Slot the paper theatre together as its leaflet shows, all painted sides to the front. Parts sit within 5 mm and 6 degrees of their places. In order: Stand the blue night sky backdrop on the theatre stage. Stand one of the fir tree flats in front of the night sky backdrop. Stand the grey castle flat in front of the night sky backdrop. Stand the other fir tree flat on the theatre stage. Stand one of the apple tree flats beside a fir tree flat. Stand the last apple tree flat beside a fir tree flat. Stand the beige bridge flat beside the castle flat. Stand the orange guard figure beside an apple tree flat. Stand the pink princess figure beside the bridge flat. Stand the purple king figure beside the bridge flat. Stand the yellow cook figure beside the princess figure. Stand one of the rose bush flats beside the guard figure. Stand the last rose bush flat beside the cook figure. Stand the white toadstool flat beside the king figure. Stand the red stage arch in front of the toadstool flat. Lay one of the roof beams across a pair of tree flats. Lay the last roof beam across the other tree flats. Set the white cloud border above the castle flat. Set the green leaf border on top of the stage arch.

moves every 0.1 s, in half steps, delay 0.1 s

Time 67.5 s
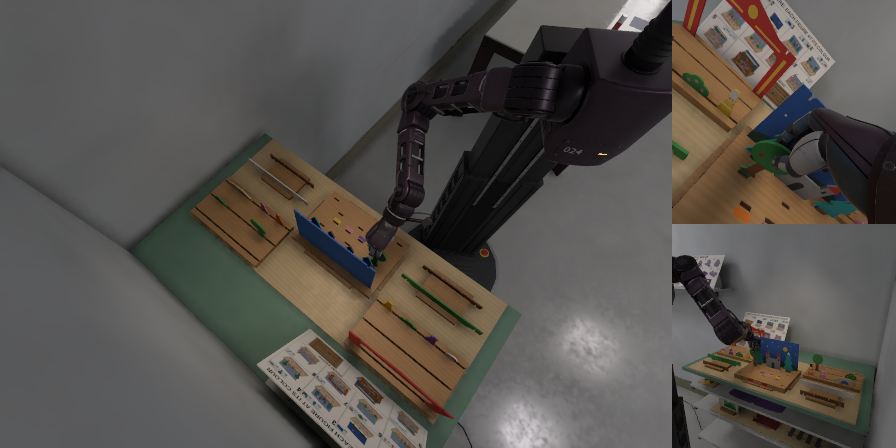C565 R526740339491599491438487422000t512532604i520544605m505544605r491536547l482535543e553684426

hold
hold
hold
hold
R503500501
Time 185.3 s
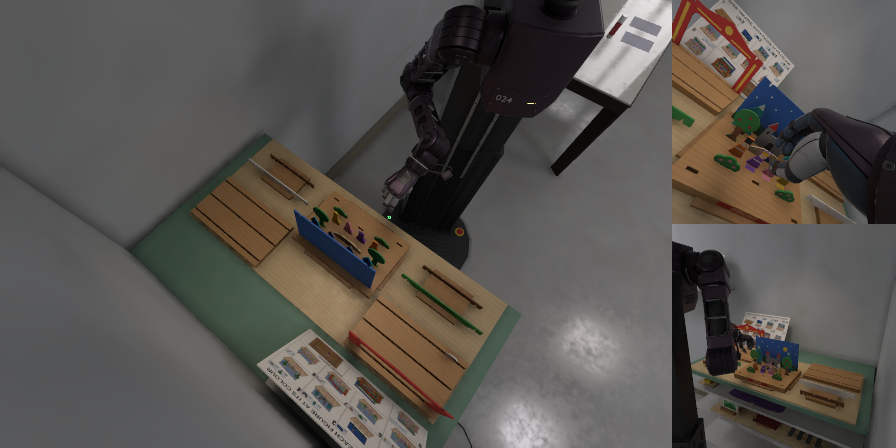C565 R542726367477595481431470434017t512524604i520554606m505554605r491534555l482533549e567696457

B522561481
B521556482
B519551484
B516545487
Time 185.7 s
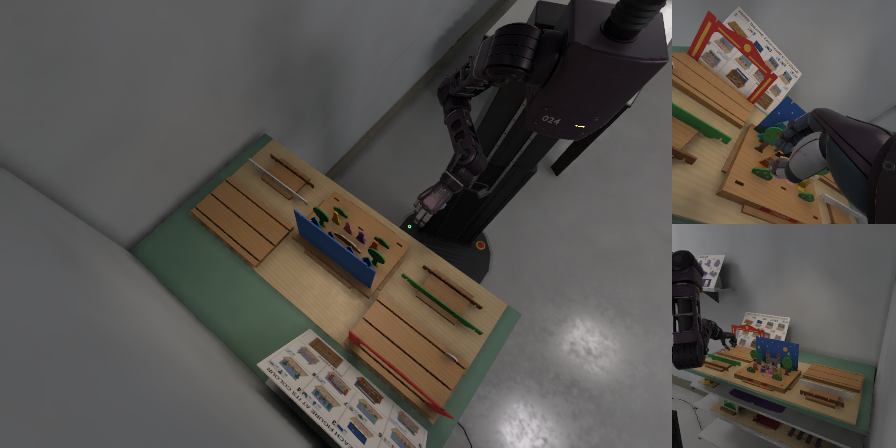C565 R562726355476595482428470438017t512524604i520554606m505554605r491534555l482533549e591696445

B513537489
B511529491
B507519494
B503509497
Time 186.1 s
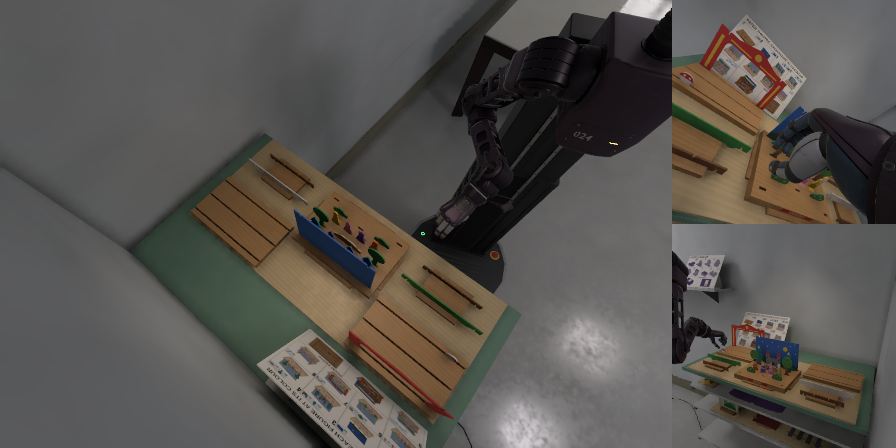C565 R573726348475595483426470440017t512524604i520554606m505554605r491534555l482533549e603696438

hold
R495500503
hold
hold
